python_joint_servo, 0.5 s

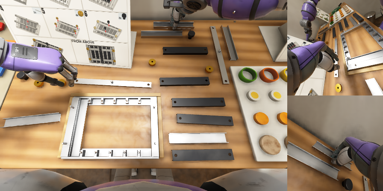R joints 109 34 -108 85 51 -51 72, 623 -135 17, 0 0 -100, 100 -1 0, 0, tips 15 38 125, 24 52 126, 6 52 126, -10 40 66. L joints 96 94 -85 136 106 -50 -42, 305 228 97, 0 0 -100, -27 96 0, 12, tips 15 -33 125, 23 -60 126, 6 -60 125, -10 -40 66. Torso joints 456. Base. Head 0 69. Camera 131 0 436, 36 0 -93, 0 -100 0
right.servo_j([1.905, 0.591, -1.891, 1.486, 0.884, -0.895, 1.255])
right.gripper.move(0.000)
right.move_thumb(0.015, 0.038, 0.125)
right.move_index(0.024, 0.052, 0.126)
right.move_middle(0.006, 0.052, 0.126)
right.move_ring(-0.010, 0.040, 0.066)
left.servo_j([1.673, 1.642, -1.489, 2.380, 1.851, -0.876, -0.738])
left.gripper.move(0.012)
left.move_thumb(0.015, -0.033, 0.125)
left.move_index(0.023, -0.060, 0.126)
left.move_middle(0.006, -0.060, 0.125)
left.move_ring(-0.010, -0.040, 0.066)
torso.move(0.456)
base.move(0.000, 0.000, 0.000)
head.move(-0.001, 1.200)

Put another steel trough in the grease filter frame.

right.servo_j([1.930, 0.591, -1.911, 1.494, 0.901, -0.892, 1.261])
right.move_thumb(0.020, 0.077, 0.102)
right.move_index(0.019, 0.034, 0.115)
right.move_middle(0.004, 0.034, 0.114)
right.move_ring(-0.010, 0.040, 0.060)
left.servo_j([1.672, 1.642, -1.490, 2.379, 1.850, -0.875, -0.738])
left.move_ring(-0.010, -0.041, 0.066)
